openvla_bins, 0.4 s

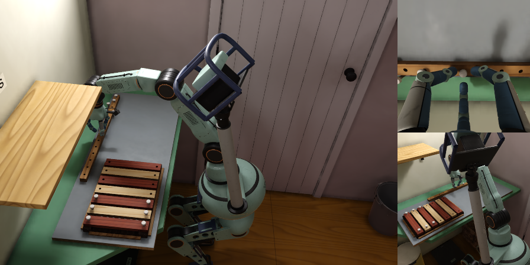R -467 -11 1802, -6 75 65, -55 52 -65, 31, tips 0 -23 146, 21 12 147, -21 12 146. Base. Camera 1262, 6 -76 -65

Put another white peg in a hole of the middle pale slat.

128 133 132 126 128 128 34 128 132 128 124 126 128 131 126 128 128 128 128
